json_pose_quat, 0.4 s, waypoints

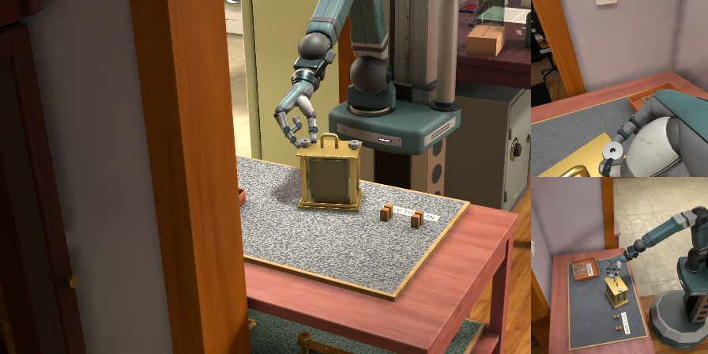R 630 185 159, 30 63 -72, 85 -51 -10, 11, tips 14 28 124, 15 63 126, 7 44 64. Base. Camera 2008 1217 897, -69 -58 -43, -62 78 -5
{"arm": {"position": [0.630, 0.185, 0.159], "rotation": [0.223, -0.816, -0.439, -0.302], "gripper": 0.011, "thumb": [0.014, 0.028, 0.124], "index": [0.015, 0.063, 0.126], "middle": [0.007, 0.044, 0.064]}, "base": [0.000, 0.000, 0.000]}

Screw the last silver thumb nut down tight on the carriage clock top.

{"arm": {"position": [0.632, 0.189, 0.161], "rotation": [0.103, -0.713, -0.692, -0.040], "gripper": 0.019, "thumb": [0.014, 0.024, 0.124], "index": [0.015, 0.070, 0.126], "middle": [0.007, 0.044, 0.068]}}
